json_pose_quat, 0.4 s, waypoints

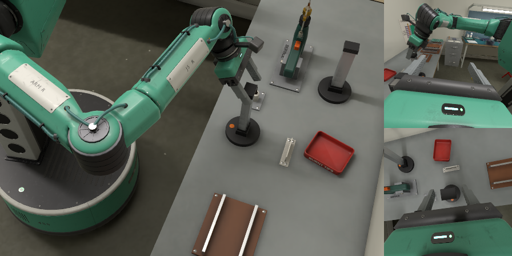R 686 -156 198, 53 -11 -84, -20 -98 0, 70. L 518 80 287, -15 -99 -7, -98 15 -10, 110. Camera 663 -932 1157, -9 55 -83, 99 17 1
{"right": {"position": [0.686, -0.156, 0.198], "rotation": [0.028, 0.955, -0.095, 0.278], "gripper": 0.070}, "left": {"position": [0.518, 0.080, 0.287], "rotation": [0.494, 0.451, -0.576, 0.470], "gripper": 0.110}}

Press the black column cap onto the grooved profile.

{"right": {"position": [0.665, -0.162, 0.219]}}
